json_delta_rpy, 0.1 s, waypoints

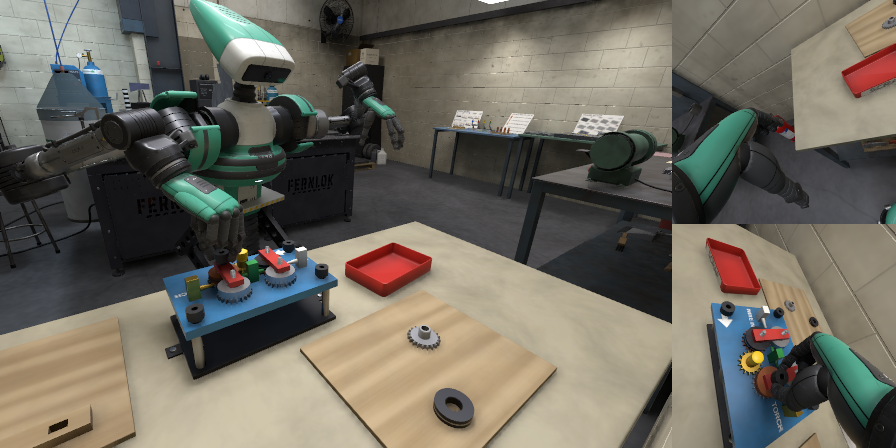R 412 -393 137, 0 -1 -100, 90 43 0, 9, tips 16 30 124, 17 63 126, 7 45 63, -10 43 56, -22 41 51. L 379 228 252, 1 0 -100, -100 0 -1, 96, tips 15 12 123, 21 -106 124, 4 -106 125, -13 -107 122, -28 -104 102. Base. Camera 827 -694 383, -50 78 -36, 83 55 3

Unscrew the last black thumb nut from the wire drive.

{"right": {"position": {"x": -1.1, "y": 1.7, "z": 0.0}, "rotation": {"roll": 0.5, "pitch": 0.1, "yaw": 28.0}, "grip": 0.00, "thumb": {"thumb_x": 0.7, "thumb_y": 17.3, "thumb_z": -5.4}, "index": {"index_x": 2.0, "index_y": -20.5, "index_z": -7.4}, "middle": {"middle_x": 0.0, "middle_y": 0.1, "middle_z": 0.0}, "ring": {"ring_x": -0.1, "ring_y": 0.3, "ring_z": -0.3}, "little": {"little_x": 0.7, "little_y": -0.9, "little_z": 0.8}}, "left": {"position": {"x": 0.3, "y": -0.6, "z": -0.4}, "rotation": {"roll": 0.0, "pitch": 0.4, "yaw": 0.1}}, "base": {"forward": -0.1, "left": -0.1, "turn_left": 0.0}}
